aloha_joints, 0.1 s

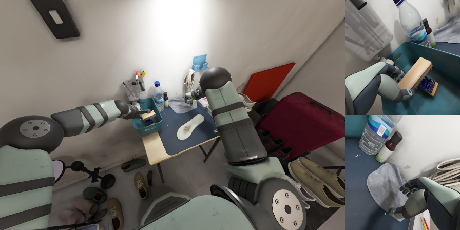R joints 115 8 -31 76 -33 1 0, 623 -372 70, 0 1 -100, 100 0 0, 49, tips 13 8 105, 18 70 105, 4 70 105, -10 71 102. L joints 110 0 49 75 34 5 -9, 613 -43 93, -1 -21 -98, -100 8 -1, 29, tips 13 -17 104, 17 -59 105, 4 -58 105, -10 -55 102. Torso joints 629. Camera 127 -33 638, 60 -26 -76, -40 -92 0
[1.916, -0.005, 0.858, 1.313, 0.598, 0.090, -0.155, 0.36, 0.013, -0.017, 0.104, 0.017, -0.059, 0.105, 0.004, -0.058, 0.105, -0.010, -0.055, 0.102, 2.002, 0.131, -0.550, 1.327, -0.569, 0.010, -0.003, 0.61, 0.013, 0.008, 0.105, 0.018, 0.070, 0.105, 0.004, 0.070, 0.105, -0.010, 0.071, 0.102, 0.629]

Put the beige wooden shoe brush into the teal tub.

[1.909, -0.005, 0.855, 1.308, 0.593, 0.093, -0.157, 0.18, 0.015, -0.058, 0.085, 0.017, -0.034, 0.096, 0.004, -0.044, 0.100, -0.009, -0.048, 0.100, 2.002, 0.131, -0.550, 1.328, -0.569, 0.010, -0.003, 0.61, 0.013, 0.008, 0.105, 0.018, 0.070, 0.105, 0.004, 0.070, 0.105, -0.010, 0.071, 0.102, 0.629]
